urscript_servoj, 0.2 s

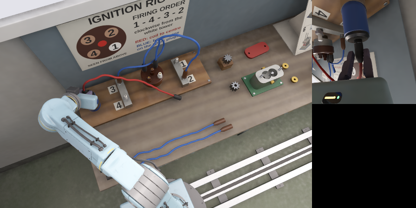R joints -20 16 11 82 -67 77 53, 593 154 160, 58 -36 -73, 52 86 -1, 23. Torso joints 217. Base. Camera 190 44 939, 31 -15 -94, -38 -92 2
servoj([-0.3507, 0.2858, 0.1875, 1.4336, -1.1697, 1.3465, 0.9185])
rq_move(172)
set_torso([0.217])
set_base([0.000, 0.000, 0.0000])

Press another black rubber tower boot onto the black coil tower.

servoj([-0.3503, 0.2860, 0.1868, 1.4356, -1.1710, 1.3465, 0.9192])
